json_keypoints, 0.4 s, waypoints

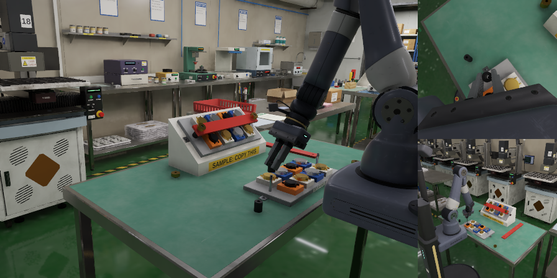R 332 119 98, 18 50 -85, 95 -32 1, 20. Base. Camera -129 871 404, 66 -70 -27, -72 -69 3
{"arm": {"points": [310.6, 59.0, 199.9, 312.7, 125.6, 98.2, 350.6, 112.9, 98.5]}, "base": [0.0, 0.0, 0.000]}

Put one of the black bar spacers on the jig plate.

{"arm": {"points": [310.9, 57.5, 186.4, 316.9, 122.9, 84.7, 347.0, 112.8, 84.9]}, "base": [0.1, -0.1, 0.000]}
